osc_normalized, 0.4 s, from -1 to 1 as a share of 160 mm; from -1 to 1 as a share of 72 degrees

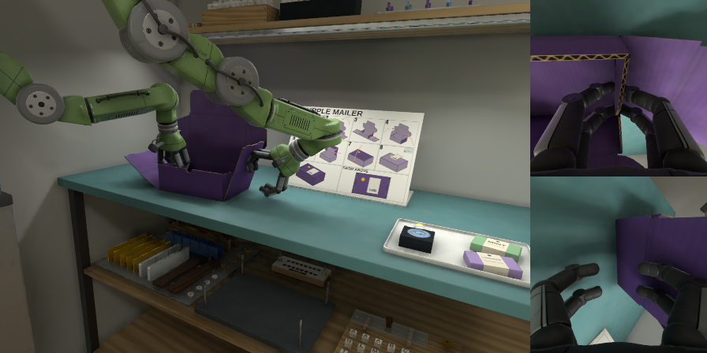R 524 -238 58, -8 78 -62, -6 62 78, 47, tips 18 -32 131, 18 32 130, -18 32 130, -18 -32 131. L 493 57 41, 24 9 -97, -7 99 7, 0, tips 18 3 143, 18 -11 146, -18 -6 143, -18 7 144. Base. Camera -308 -733 320, 84 47 -25, 50 -87 3

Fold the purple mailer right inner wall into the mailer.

[-0.026, 0.264, 0.099, 0.025, 0.002, -0.002, 0.25, 0.000, 0.000, 0.000, 0.000, 0.000, 0.000, 0.000, 0.000, 0.000, 0.000, 0.000, 0.000, 0.000, 0.000, 0.000, 0.000, 0.000, 0.000, 1.00, 0.000, 0.000, 0.000, 0.000, 0.000, 0.000, 0.000, 0.000, 0.000, 0.000, 0.000, 0.000, 0.000, 0.000, 0.000]
